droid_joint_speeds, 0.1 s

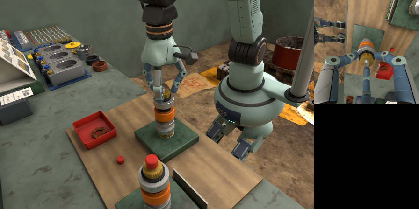R joints -11 9 81 -2 79 30, 466 87 1061, 1 0 -100, 95 -31 1, 43, tips 0 -30 147, 25 15 146, -26 15 147. Torso joints 156. Base. Camera 734 474 1365, -43 -68 -60, -81 58 -7

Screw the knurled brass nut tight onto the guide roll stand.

[0.02, -0.01, 0.02, 0.03, -0.02, -2.06, 0.69, 0.000, 0.000, 0.000, 0.000, 0.000, 0.000, 0.000, 0.000, 0.000, 0.000, 0.000, 0.000, 0.00]
